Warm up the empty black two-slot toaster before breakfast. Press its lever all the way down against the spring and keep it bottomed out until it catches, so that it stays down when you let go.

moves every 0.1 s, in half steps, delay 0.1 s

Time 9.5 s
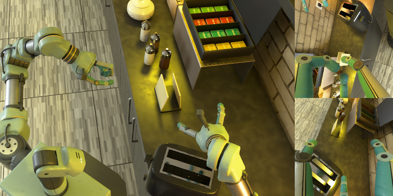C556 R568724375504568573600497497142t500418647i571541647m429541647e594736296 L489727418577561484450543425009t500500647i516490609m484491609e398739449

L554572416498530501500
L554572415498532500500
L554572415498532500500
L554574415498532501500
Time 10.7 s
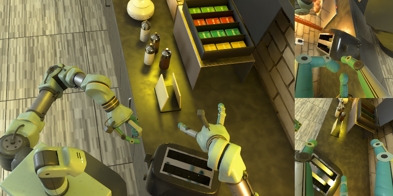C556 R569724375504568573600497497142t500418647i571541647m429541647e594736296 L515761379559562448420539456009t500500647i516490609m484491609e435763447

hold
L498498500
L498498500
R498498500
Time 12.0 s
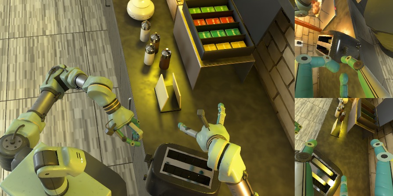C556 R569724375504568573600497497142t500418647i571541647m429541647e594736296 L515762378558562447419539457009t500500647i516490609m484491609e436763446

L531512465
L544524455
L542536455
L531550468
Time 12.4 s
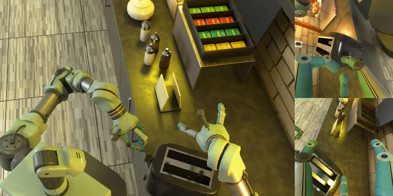C556 R569724375504568573600497497142t500418647i571541647m429541647e594736296 L520765372558562447419539457009t500500647i516490609m484491609e441764445

L517558482
L506570493
L499578498
L496586499e474572487
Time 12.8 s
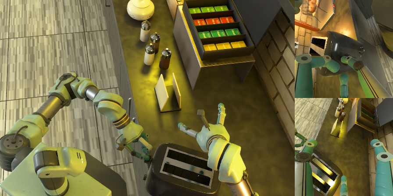C556 R569724375504568573600497497142t500418647i571541647m429541647e594736296 L524775369558562447419539457009t500500647i516490609m484491609e444770442

L496586499
L498576500
L498562500500500500500
L498538500
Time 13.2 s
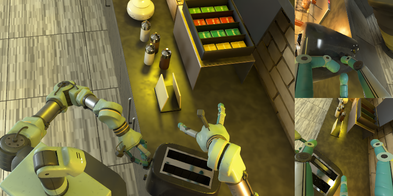C556 R569724375504568573600497497142t500418647i571541647m429541647e594736296 L524789369558562447419539457009t500500647i516490609m484491609e440781440

hold
hold
Lt500507504
hold
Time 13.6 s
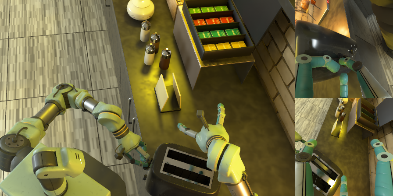C556 R568724375504568573600497497142t500418647i571541647m429541647e594736296 L523791369559561446419540457013t500494643i516490609m484491609e439784439

Lt500509505
Lt500510506
Lt500511506
Lt500512507
Lt500513507
L494498507t500515508
L489480512t500515508
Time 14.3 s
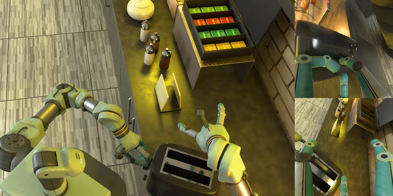C556 R568724375504568573600497497142t500418647i571541647m429541647e594737296 L524791369559561446419540457013t500495644i516490609m484491609e439784440

L470460528t500516508
L445438546t500514506
L422428563t500509503
L409430576t500494497e399458533
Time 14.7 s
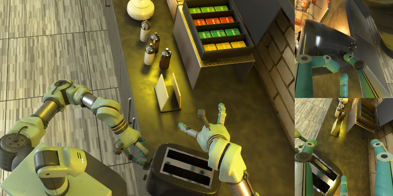C556 R569724376504568573600497497142t500418647i571541647m429541647e594736297 L521786373558562447419539457015t500510652i516490609m484491609e435780442

L409442576t500489495
L416456572
L435468554t500495497
L461482532t500498499
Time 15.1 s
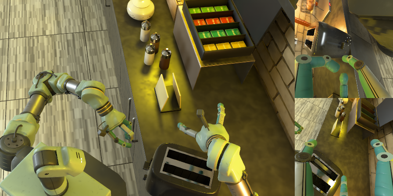C556 R568724375504568573600497497142t500418647i571541647m429541647e594736296 L506776386558561447419540457011t500502648i516490609m484491609e418773447

hold
hold
hold
hold
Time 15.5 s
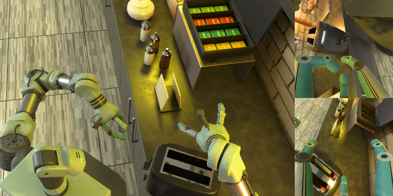C556 R568724375504568573600497497142t500418647i571541647m429541647e594736296 L502774390558561447419539457009t500500647i516490609m484491609e412772448

hold
Lt500512504i503498511m497498511
Lt500538509i518490531m483490531
Lt500560505i540477537m460477537
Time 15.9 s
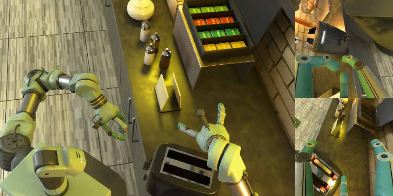C556 R569724375504568573600497497142t500418647i571541647m429541647e594736296 L502774390558562447419539457016t500507649i518489615m482490615e412772448

Lt500563497i548473525m452472525
Lt500542493i534480509m465480509
Lt500524493i517491500m483490500
Li508496499m492496499
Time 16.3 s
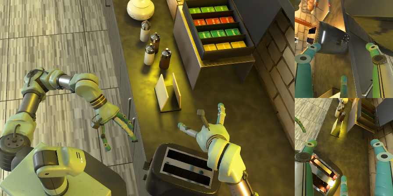C556 R569724375504568573600497497142t500418647i571541647m429541647e594736296 L502774390558562447419539457135t500575650i565462648m434462648e412772448

Lm496498499
Lt500502499
hold
hold
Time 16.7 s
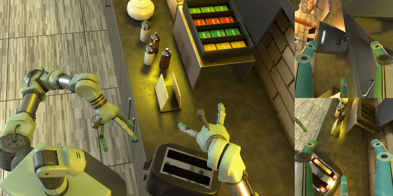C556 R569724375504568573600497497142t500418647i571541647m429541647e594736296 L502774390558562447419539457142t500582647i571459647m429459647e412772448

hold
hold
hold
hold
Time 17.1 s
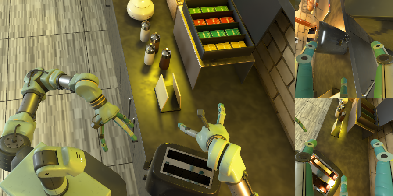C556 R569724375504568573600497497142t500418647i571541647m429541647e594736296 L502774390558562447419539457142t500582647i571459647m429459647e412772448

hold
hold
hold
hold
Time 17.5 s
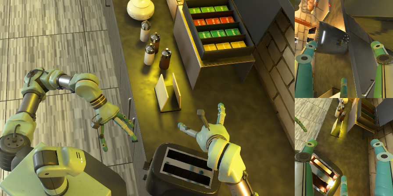C556 R569724375504568573600497497142t500418647i571541647m429541647e594736296 L502774390558562447419539457142t500582647i571459647m429459647e412772448

done
